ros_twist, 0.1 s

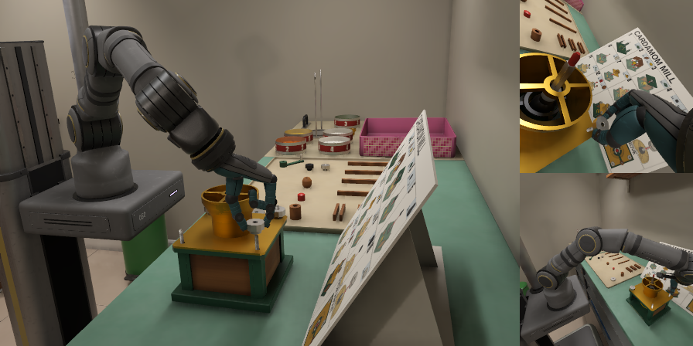R 522 -289 943, 1 0 -100, 87 48 1, 11, tips 13 22 104, 13 55 105, 6 37 53. Base. Camera 710 -876 1203, -28 92 -29, 96 27 -6

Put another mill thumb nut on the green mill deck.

twist: {linear: {x: 0.001, y: 0.002, z: -0.022}, angular: {x: 0.00, y: 0.00, z: 0.00}}
gripper: {position: 0.000}
thumb: {thumb_x: 0.000, thumb_y: 0.000, thumb_z: 0.000}
index: {index_x: 0.000, index_y: 0.000, index_z: 0.000}
middle: {middle_x: 0.000, middle_y: 0.010, middle_z: -0.012}
cmd_vel: {linear: {x: 0.000, y: 0.000}, angular: {z: 0.00}}
